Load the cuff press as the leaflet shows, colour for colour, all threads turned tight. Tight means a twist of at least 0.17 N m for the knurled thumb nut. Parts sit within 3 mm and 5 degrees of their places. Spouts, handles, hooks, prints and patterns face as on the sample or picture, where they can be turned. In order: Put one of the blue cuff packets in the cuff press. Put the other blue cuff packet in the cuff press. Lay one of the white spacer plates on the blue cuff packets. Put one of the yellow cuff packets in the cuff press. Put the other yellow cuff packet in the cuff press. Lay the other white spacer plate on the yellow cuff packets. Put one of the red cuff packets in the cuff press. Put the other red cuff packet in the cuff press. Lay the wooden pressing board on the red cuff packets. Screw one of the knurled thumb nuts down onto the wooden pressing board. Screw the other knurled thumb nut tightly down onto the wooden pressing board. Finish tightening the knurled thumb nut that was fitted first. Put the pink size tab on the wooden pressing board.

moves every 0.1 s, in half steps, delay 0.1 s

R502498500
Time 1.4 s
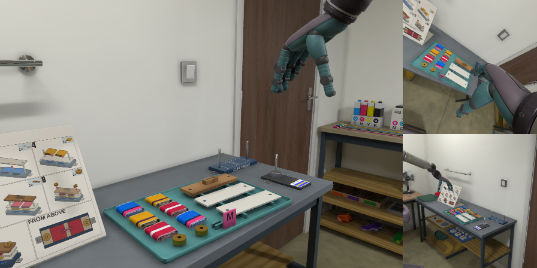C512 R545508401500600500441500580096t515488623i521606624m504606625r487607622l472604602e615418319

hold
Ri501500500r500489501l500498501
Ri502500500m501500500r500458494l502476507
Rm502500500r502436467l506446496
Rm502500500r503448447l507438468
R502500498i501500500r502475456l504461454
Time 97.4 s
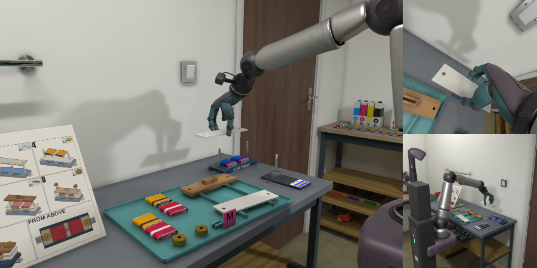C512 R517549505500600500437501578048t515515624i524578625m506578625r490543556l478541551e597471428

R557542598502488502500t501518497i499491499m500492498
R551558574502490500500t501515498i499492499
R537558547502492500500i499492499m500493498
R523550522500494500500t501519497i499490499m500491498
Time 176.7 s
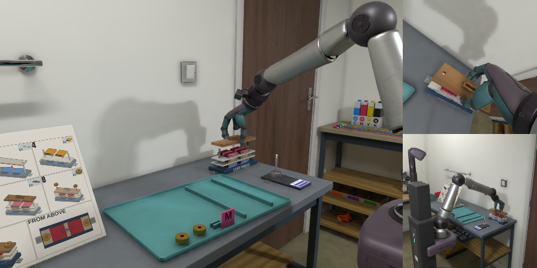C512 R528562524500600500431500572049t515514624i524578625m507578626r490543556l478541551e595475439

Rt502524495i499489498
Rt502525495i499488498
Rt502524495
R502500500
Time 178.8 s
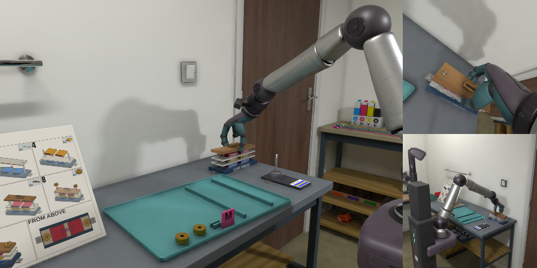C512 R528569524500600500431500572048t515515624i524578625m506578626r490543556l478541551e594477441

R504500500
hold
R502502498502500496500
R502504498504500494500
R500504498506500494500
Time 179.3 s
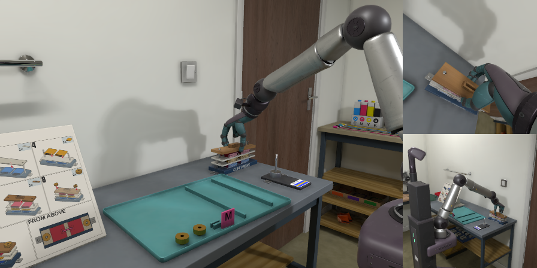C512 R528569524501600501431500572048t515515624i524578625m506578626r490543556l478541551e593477441

hold
hold
hold
Rt501518497i499491499m500490497
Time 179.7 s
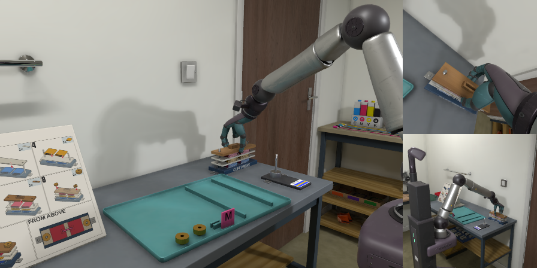C512 R528569524503600503431500572050t515513625i524578625m506578626r490543556l478541551e593477440

Rt500506500i500497500m500497500
Rt500499500i500501500m500501500
Rt500497500i500503500m500503500
Rt500496500i500505500m500505500
Rt500496500i500505500m500505500r500500503l500499502
Rt500498500i500503500m500503500r500499504l501498505
Rr500498507l500499504
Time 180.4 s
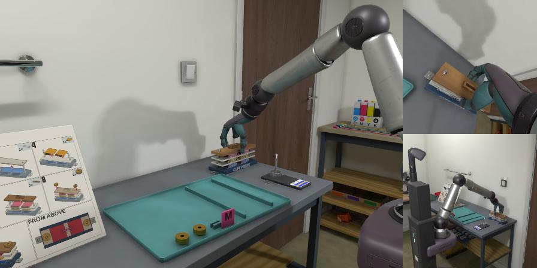C512 R528570524503600503431500572059t515509625i524584625m506583626r490542557l478541552e593477440

Rt500501500r500499504
Rr500501503l500500502
Rr500500502
Rr500500502
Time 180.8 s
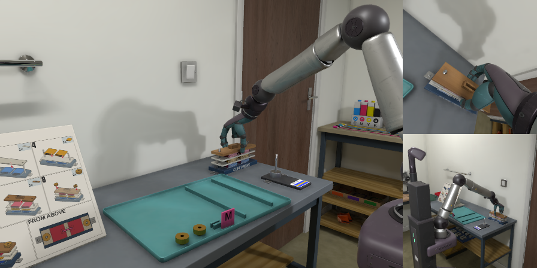C512 R528569524503600503431500572059t515510624i524584625m506584626r490541564l478540557e593477440

R502494500l501500502
R500478498r500500502
R498456496
R493428485r500499501l500500501
R486408473
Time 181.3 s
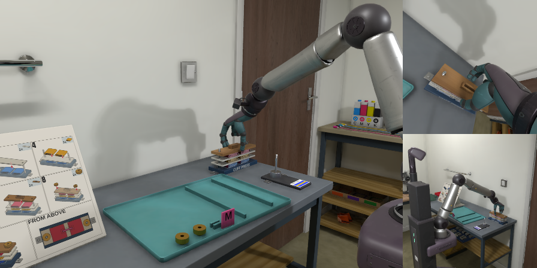C512 R528565523503600503431500572059t515510624i524584625m506584626r490541566l479540559e594475437

R471398454l500499501
R460404435
R456424413
R457448395498500502500
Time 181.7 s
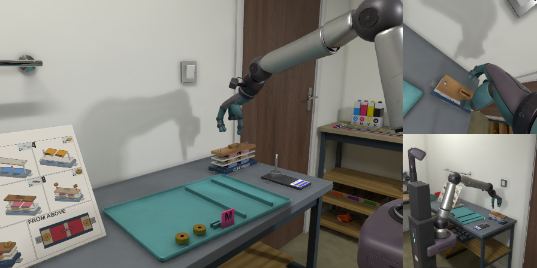C512 R522548515503600503431500572059t515510624i524584625m506584626r490540566l478539560e596471428

R462474381
R467492375
R471508374
R475516374
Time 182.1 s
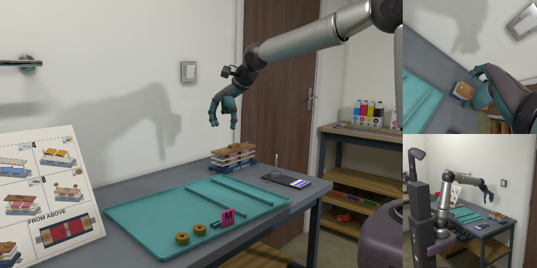C512 R515544494502600503431500572059t515510624i524584625m506584626r490540566l478539560e601468417

R477522374498500500500
R479524374
R477524374498500502500
R477524372
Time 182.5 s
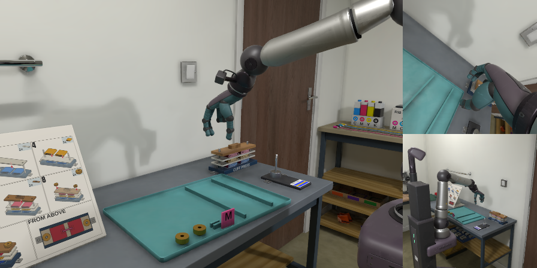C512 R511548471502600502431500572059t515510624i524584625m506584626r490540566l478539560e605467411

R477524372
R479526374498498502500
R479528374
R479532376
